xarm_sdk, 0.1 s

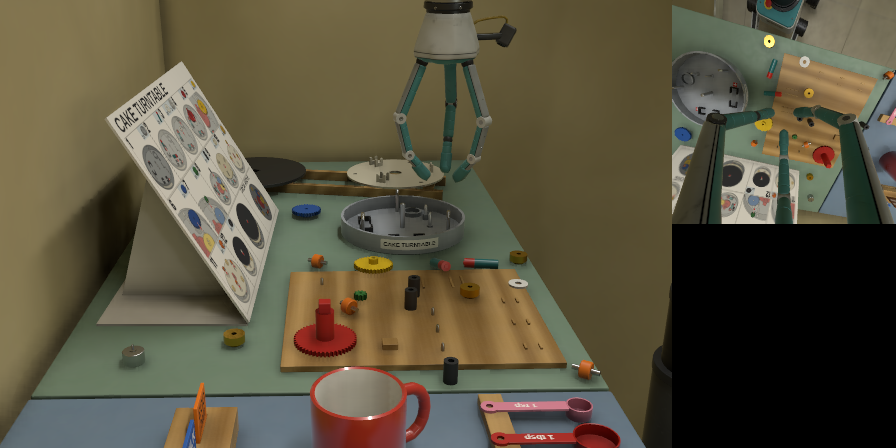R 441 186 165, -1 -1 -100, 13 99 -1, 34, tips 0 -23 200, 20 12 200, -20 12 200. Base. Camera 442 1190 459, 13 -93 -35, -99 -14 -1
arm.set_servo_cartesian([441.2, 186.4, 165.1, -179.6, -0.3, 172.5])
arm.set_gripper_position(165)
arm.move_thumb(0.0, -23.1, 199.8)
arm.move_index(20.4, 11.6, 199.8)
arm.move_middle(-20.4, 11.6, 199.8)
base.move(0.0, 0.0, 0.0)

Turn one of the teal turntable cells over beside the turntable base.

arm.set_servo_cartesian([442.0, 201.3, 129.0, -180.0, 0.0, 171.0])
arm.set_gripper_position(161)
arm.move_thumb(0.0, -22.5, 199.3)
arm.move_index(20.4, 11.6, 199.3)
arm.move_middle(-20.4, 11.6, 199.3)
